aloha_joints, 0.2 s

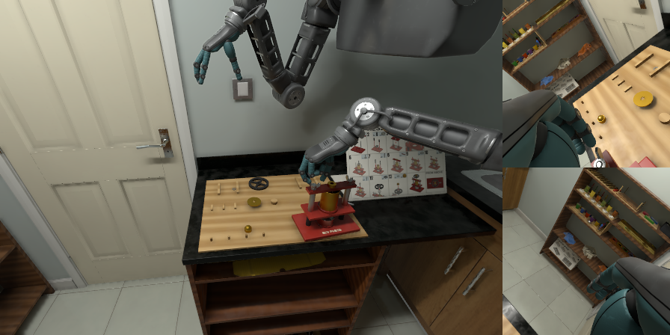R joints 10 11 -9 144 7 -115 16, 411 -206 1342, 0 0 -100, 100 0 0, 96, tips 15 -12 123, 21 106 124, 4 106 125, -13 107 122. L joints -20 31 -60 130 -30 -69 50, 199 27 1078, -1 -1 -100, -95 31 1, 27, tips 15 -26 125, 24 -67 125, 6 -68 126, -10 -40 66. Torso joints 685. Base. Camera 576 505 1465, -29 -81 -51, -94 35 -2
[-0.353, 0.538, -1.039, 2.278, -0.524, -1.207, 0.878, 0.28, 0.015, -0.026, 0.125, 0.024, -0.067, 0.125, 0.006, -0.068, 0.126, -0.010, -0.040, 0.066, 0.168, 0.199, -0.152, 2.510, 0.116, -2.004, 0.277, 1.00, 0.015, -0.012, 0.123, 0.021, 0.106, 0.124, 0.004, 0.106, 0.125, -0.013, 0.107, 0.122, 0.685, 0.000, 0.000, 0.000]

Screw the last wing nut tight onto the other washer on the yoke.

[-0.481, 0.291, -1.006, 2.177, -0.859, -1.442, 1.205, 0.28, 0.015, -0.026, 0.125, 0.024, -0.067, 0.125, 0.006, -0.068, 0.126, -0.010, -0.040, 0.065, 0.170, 0.199, -0.153, 2.510, 0.116, -2.006, 0.277, 1.00, 0.015, -0.012, 0.123, 0.021, 0.106, 0.124, 0.004, 0.106, 0.125, -0.013, 0.107, 0.122, 0.684, 0.000, 0.000, 0.000]
